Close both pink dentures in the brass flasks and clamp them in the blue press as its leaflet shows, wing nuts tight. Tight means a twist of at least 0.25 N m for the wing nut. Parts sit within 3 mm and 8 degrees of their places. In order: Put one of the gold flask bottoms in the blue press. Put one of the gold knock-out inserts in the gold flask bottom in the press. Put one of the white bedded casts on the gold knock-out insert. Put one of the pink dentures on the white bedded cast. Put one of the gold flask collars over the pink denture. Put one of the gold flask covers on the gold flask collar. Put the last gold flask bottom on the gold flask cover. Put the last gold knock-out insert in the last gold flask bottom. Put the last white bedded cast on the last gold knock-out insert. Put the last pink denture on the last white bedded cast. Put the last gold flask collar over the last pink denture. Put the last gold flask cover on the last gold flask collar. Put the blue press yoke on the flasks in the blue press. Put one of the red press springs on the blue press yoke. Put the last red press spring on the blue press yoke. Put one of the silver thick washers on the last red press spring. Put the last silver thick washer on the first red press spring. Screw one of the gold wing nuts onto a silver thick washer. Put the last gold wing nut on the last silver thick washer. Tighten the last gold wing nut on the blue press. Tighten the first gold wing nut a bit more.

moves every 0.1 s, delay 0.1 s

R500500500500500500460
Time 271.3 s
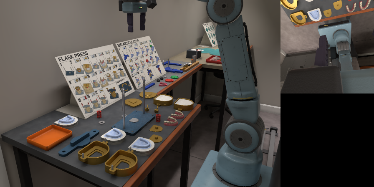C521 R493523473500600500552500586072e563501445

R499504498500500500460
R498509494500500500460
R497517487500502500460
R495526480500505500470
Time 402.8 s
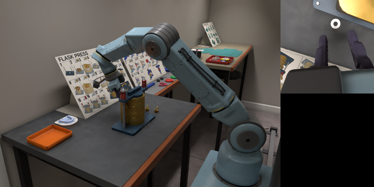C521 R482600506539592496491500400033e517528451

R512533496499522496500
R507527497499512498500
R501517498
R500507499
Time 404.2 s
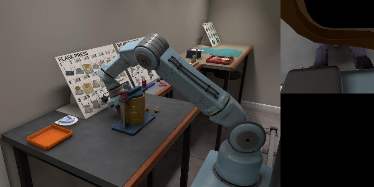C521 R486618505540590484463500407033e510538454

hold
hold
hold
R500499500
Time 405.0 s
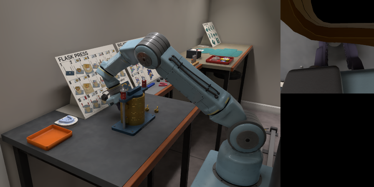C521 R486614505540590484464499407024e510536454

R498453517500481500500
R498449520500469500500
R500447521500463499500
R505448517500461499500
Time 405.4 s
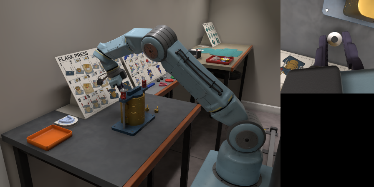C521 R485593512543590498497499400024e516531455

R512451509500461500500
R520456499501463500500
R527466488501465500500
R532477481500468500500
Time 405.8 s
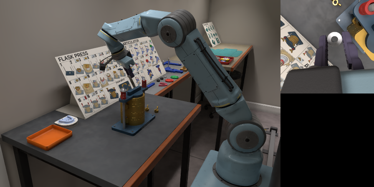C521 R492573515537590522552500414024e529518450

R531488479500477500500
R525497481500487500500
R514505488500495499500
R506508495
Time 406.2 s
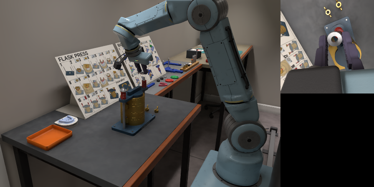C521 R504569507528590532575500434024e550505442

R500507499
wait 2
R500500500
hold
R500502499
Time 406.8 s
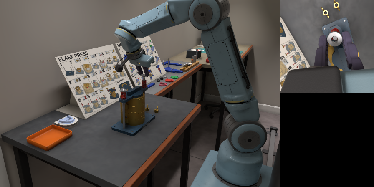C521 R504571506529590532575500434024e551505441

R500504499
R500506499
R500506500
R500505500
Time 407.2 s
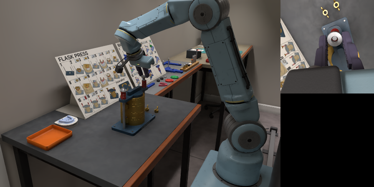C521 R504573506529590532575500434024e550505441

R500505500
R500505500
R500506500
R500505500
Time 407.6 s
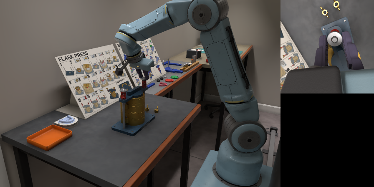C521 R504575506529590532575500433024e550505441

R500505500
R500500500
hold
hold
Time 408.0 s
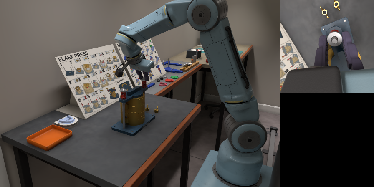C521 R504576506529590532575499433024e549505441

hold
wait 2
R500500500500500500510
R500500500501500500509
hold
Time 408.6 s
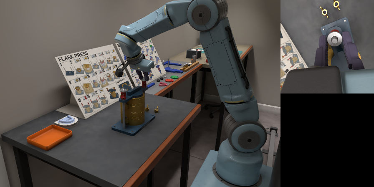C521 R504576506529590532575500433028e550505441

hold
hold
R499499501
R499498502
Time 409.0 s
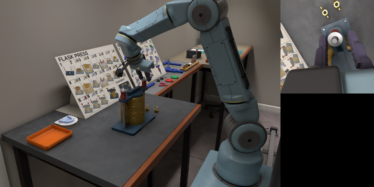C521 R504576506529590533575500433033e550505441

R499493501
R500487500500500500494
R500485501
R501488503
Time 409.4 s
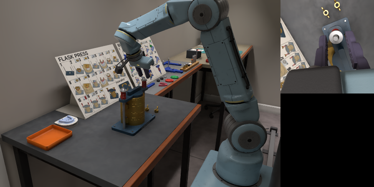C521 R504572506529590533575500434027e550505441

R504496511
R507504519499500500500
R508515524494501505500
R508525524488502510500
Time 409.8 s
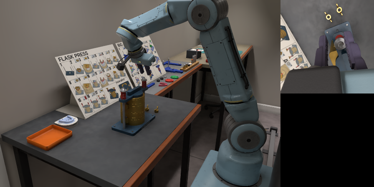C521 R506572512528591531575500434027e550505443

R507537520483503516500
R503547513478504521500
R501550508477504522500
R499551504479504521500
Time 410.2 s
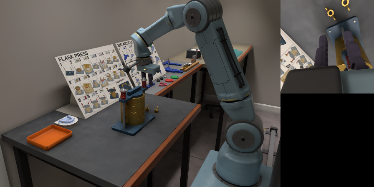C521 R508589519505600504571500430027e549507454

R499547501486502515500
R500541500494501507500
R500532499498500502500
R500522500
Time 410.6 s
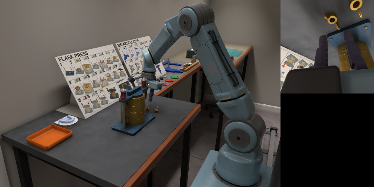C521 R507608520487598488569500428027e547512466

R500512500
hold
hold
hold
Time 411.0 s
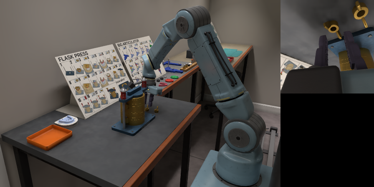C521 R507612520487598488569500428027e545514469

R501507500
R501514500
R501516499
R501513499500500500473
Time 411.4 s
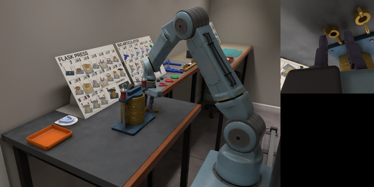C521 R508616520487598488569500428027e544515470

R501508499
hold
hold
hold
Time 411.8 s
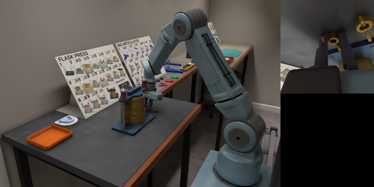C521 R508619519487598488569500428019e543516471

hold
R500499500
R500493500
R500484500
R500473500
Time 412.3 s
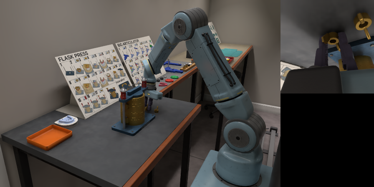C521 R508617520487598488569500428018e543516471

R499464500500497500500
R499458498500488500500
R500457497500478500500
R500458497500469500500
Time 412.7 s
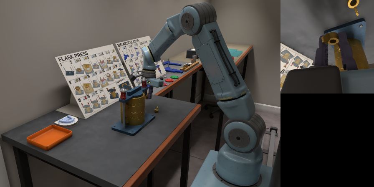C521 R508601519489598486578500437018e549511466

R499459495500463500500
R499460494500462500500
R499460492500461500500
R498461489500461500500
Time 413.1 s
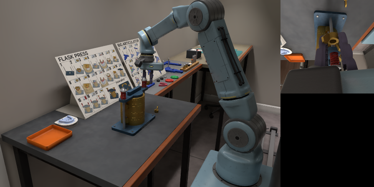C521 R508583517497598483599501486018e554508463

R497464484500462500500
R494471479500463499500
R493478474500465499500
R493487475500474500500
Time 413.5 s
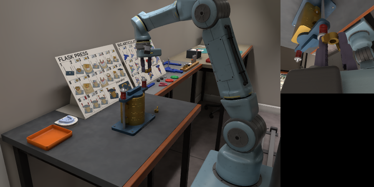C521 R506569509507598484591500542018e557506460

R494493479500484500500
R496501487499491500500
R498508494499495500500
R500512499500498500500
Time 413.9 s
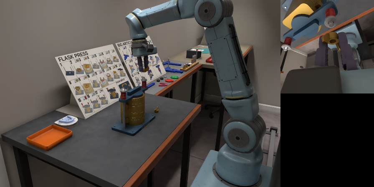C521 R504567501511598486579500561018e558505456

R500514500
R500509500
R500503500500500500500
R500500500
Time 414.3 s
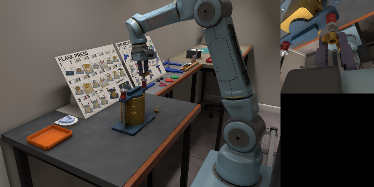C521 R504571501511598486578500562018e558505456

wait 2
R500502500
R500504501500500501500
R500505501
R500504500
